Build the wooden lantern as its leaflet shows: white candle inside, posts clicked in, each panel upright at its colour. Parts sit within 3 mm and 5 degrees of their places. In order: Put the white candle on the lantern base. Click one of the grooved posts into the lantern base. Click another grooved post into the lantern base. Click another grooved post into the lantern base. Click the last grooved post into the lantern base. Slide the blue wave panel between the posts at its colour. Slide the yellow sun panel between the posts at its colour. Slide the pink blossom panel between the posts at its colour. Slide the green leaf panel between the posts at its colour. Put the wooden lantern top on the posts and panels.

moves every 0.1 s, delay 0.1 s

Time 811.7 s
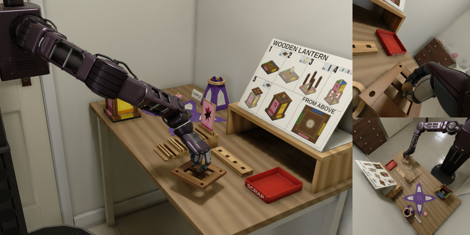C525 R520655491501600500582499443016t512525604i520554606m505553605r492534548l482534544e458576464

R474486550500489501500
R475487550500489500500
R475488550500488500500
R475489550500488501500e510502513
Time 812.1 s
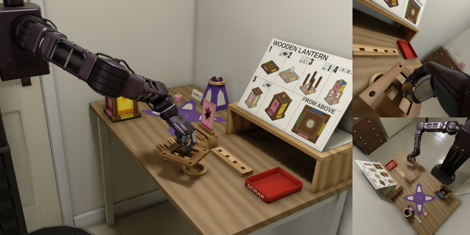C525 R509649511501600500590499456016t512525604i520554606m505553605r491535547l482535543e459576466

R475488549500489501500e514498518
R474488550501489500500e520488526
R474489550501489500500e525475534
R475488548500489500500e525472541
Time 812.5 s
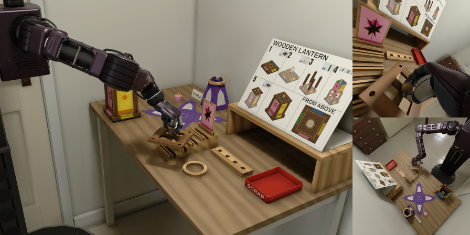C525 R498645531501600501596500472016t512525604i520554606m505553605r491535547l482535543e465575474

R475487548499489501500e523471547
R474488548499489501500e519475549
R474488548500489500500
R474488549500488500500
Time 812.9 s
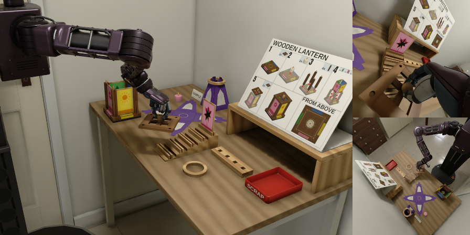C525 R485639553501600500599499490016t512525604i520554606m505553605r491535547l482535543e475562498

R474487549500488501500e506479553
R474487549500489501500e502479554
R475488549500489500500e499485548
R474488549501489500500e494485550
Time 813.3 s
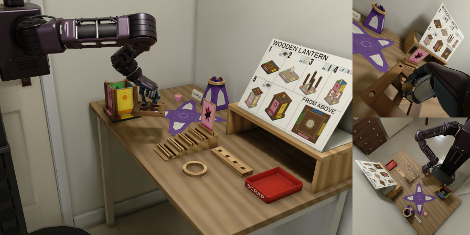C525 R475635571500600499600500504016t512525604i520554606m505553605r491535547l482535543e476556515

R474488549501489500500e491482549
R474488549500489500500e488487546
R474487549500488500500
R474487549500488500500e484491540
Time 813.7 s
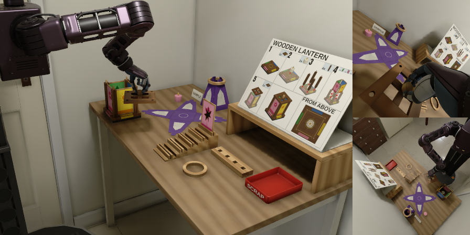C525 R463630593500600500597500522016t512525604i520554606m505553605r491535547l482535543e470549539

R474488549500488500500e482491539
R474489550500489500500e481495537
R474490549501489500500e480499535
R474492548501489500500e483508530
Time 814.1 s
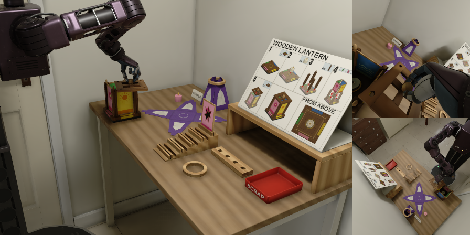C525 R453626611500600499593500536016t512525604i520554606m505553605r491535547l482535543e463547551

R474494548501489500500e487523525
R477497543501490500500e489531521
R482501535500491500500e491532515
R486505527500493500500e492530513
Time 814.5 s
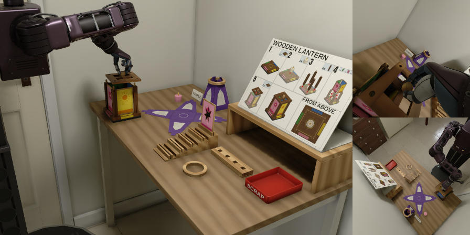C525 R442624631500600499586501551016t512525604i520554606m505553605r491535547l482535543e455557564

R491509517501495500500
R495508508e497519503
R498504502501499499500e500513499
R499501499
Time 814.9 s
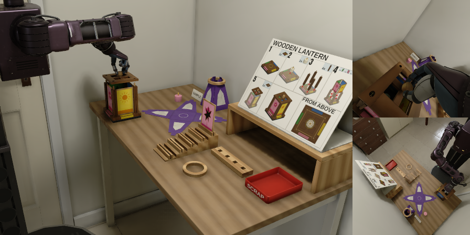C525 R439627636500600500584500555016t512525604i520554606m505553605r491535547l482535543e454564566

R499500499
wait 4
R499499499
hold
hold
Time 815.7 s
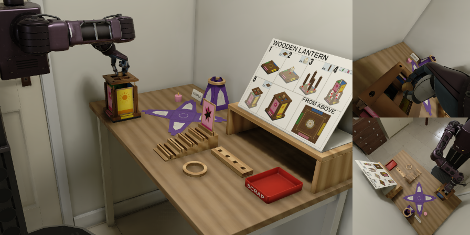C525 R439627635500600500584500555016t512525604i520554606m505553605r491535547l482535543e454565565

hold
R498500499
R497500498502500499500
R497502498
R499503498
R499504499t501517494i498488496m501493498r500501499
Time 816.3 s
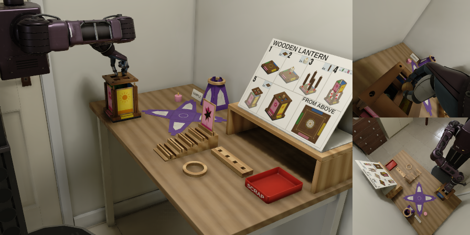C525 R439628635501600502583498555016t512525604i520554606m505553605r491535547l482535543e454566565

R499505500
R499505500
R499504500e501507498
R499504500e500509499
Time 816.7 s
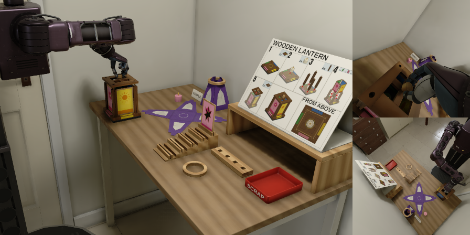C525 R439630635501600502584498555016t512525604i519553606m506553606r491536547l482535543e454567565

R499505500e500508499
R499505500
R498505499
R498504499
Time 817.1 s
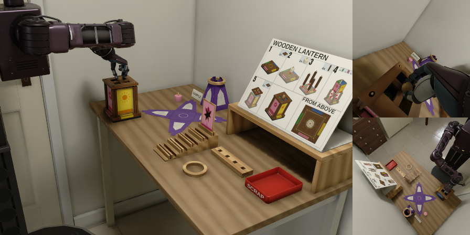C525 R439632635501600502584498555016t512524604i519553606m506553606r491536547l482535543e454570565

R499505500
R499504500
R499499500
R499499500
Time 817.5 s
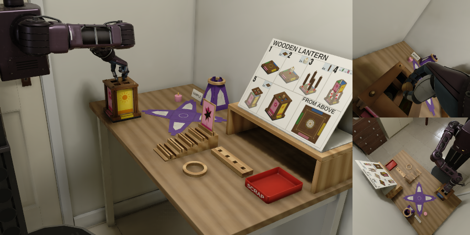C525 R439633635501600502584498555016t512524604i519553606m506553605r491536547l482535543e454571565

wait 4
Rt501514496i499491497m499494498
Rt500506499i500497499m500498499
Rt500499500i500501500m500501500
Rt500497500i499503500m501503500
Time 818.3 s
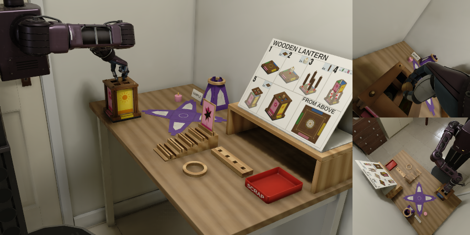C525 R439633635501600502584498555017t512524605i520554606m505553606r491536547l482535543e454571565

Rt500495500i499505500m500505500
Rt500492500i500508500m500509500r500500501l500499501
Rt500495500i500506500r500498505l500498504
Ri501503500m500504500r500499504l500499503
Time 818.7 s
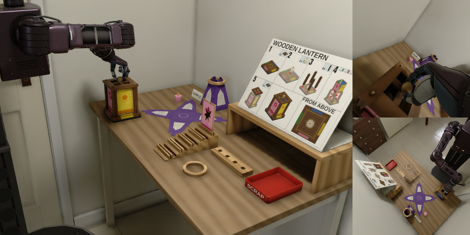C525 R439633635501600502584498555030t512518605i519561606m506560606r491536547l482534543e454571565

Rr500498504l500500504
Rr500498503l501500504
R499499499t500501500m500499500
R499491499r500500502l501499502
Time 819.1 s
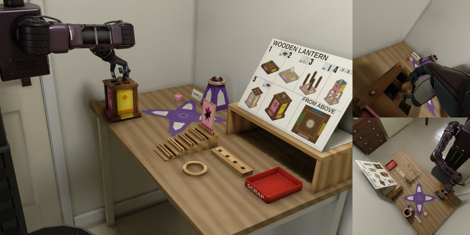C525 R439633635501600502584498555033t512516605i520562606m506563606r491533553l482533548e454571565

R499482500l500500501e502483500
R499472500r500501501l500500501e501473502
R498465500r500501501
R499464500e501468498
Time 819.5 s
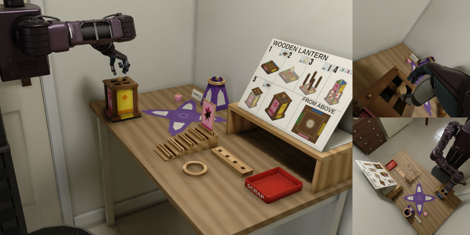C525 R439625635501600502583498555032t512517605i520562606m506562606r492533554l482533550e454565565

R499467500r500500501e499469499
R499475500e499476498
R499482500e499486499
R499490499e500491498
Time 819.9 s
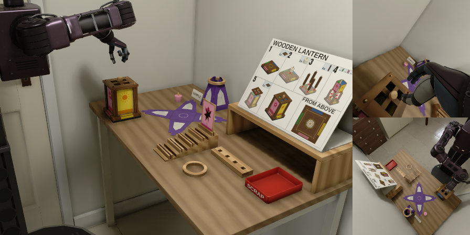C525 R439612635501600502583498555032t512517605i520562606m506562606r492533555l482533550e454553565

Re500496499
R499499500
hold
hold
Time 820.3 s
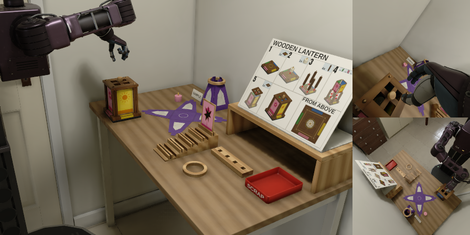C525 R439611635501600502584498555032t512517605i520562606m506562606r492533555l482533550e454551564

hold
hold
hold
hold
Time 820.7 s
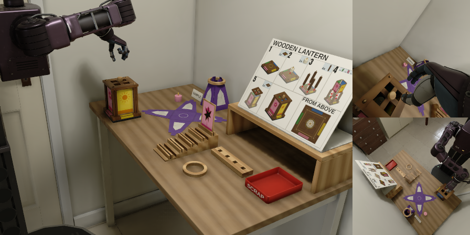C525 R439611635501600502583498555032t512517605i520562606m506562606r492533555l482533550e454551564

hold
hold
hold
hold
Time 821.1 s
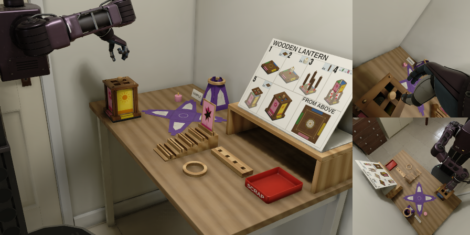C525 R439611635501600502583498555032t512517605i520562606m506562606r492533555l482533550e454551564

done
